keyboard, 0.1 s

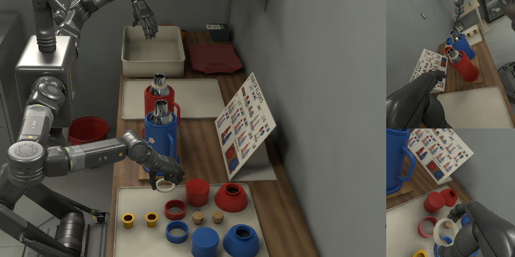R -51 1007 1139, 2 100 0, 90 -2 43, 59, tips 15 8 124, 23 82 125, 6 82 125, -10 42 56, -22 42 51. L -201 810 1920, 0 100 0, -51 0 86, 96, tips 15 30 112, 21 -123 113, 4 -123 114, -12 -124 110, -29 -119 90. Base. Camera 1181, 2 57 82, 100 -4 0

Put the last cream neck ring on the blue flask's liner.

R> a2 r13 w19 x15
